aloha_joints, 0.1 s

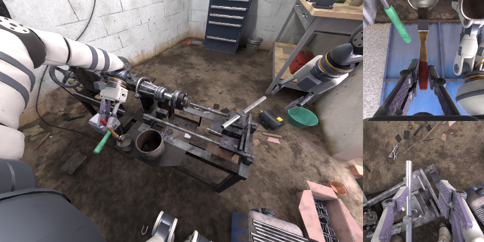R joints 140 24 51 71 116 55 67, 605 -161 307, 32 11 -94, -45 -86 -25, 60. L joints 130 53 34 72 -52 -107 11, 276 423 222, -80 -10 -59, 12 -99 0, 17. Torso joints 369. Camera 138 32 599, 56 26 -78, 43 -90 0
[2.268, 0.920, 0.593, 1.259, -0.914, -1.865, 0.186, 0.14, 2.442, 0.411, 0.897, 1.241, 2.025, 0.966, 1.168, 0.50, 0.369]

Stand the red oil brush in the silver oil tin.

[2.203, 0.880, 0.550, 1.221, -0.883, -1.784, 0.146, 0.00, 2.445, 0.412, 0.897, 1.243, 2.025, 0.967, 1.169, 0.50, 0.369]
